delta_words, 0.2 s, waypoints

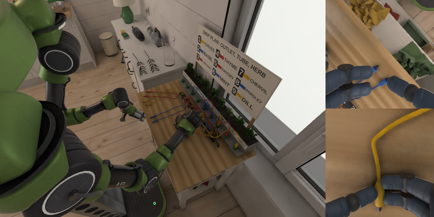R 38 850 493, -5 100 -4, 57 0 -82, 4, tips 0 -11 126, 12 9 129, -12 10 130. L -202 768 567, 49 87 -3, -76 44 48, 17, tips 0 18 130, 12 -17 130, -12 -17 130. Base. Camera 1608, -7 77 64, 100 9 0

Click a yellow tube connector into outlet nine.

R up 6 near 1 tipaway 0 close 4t500513492i500489494m500487493 L right 0 open 1t500500499i500500500m500500500 B500500500
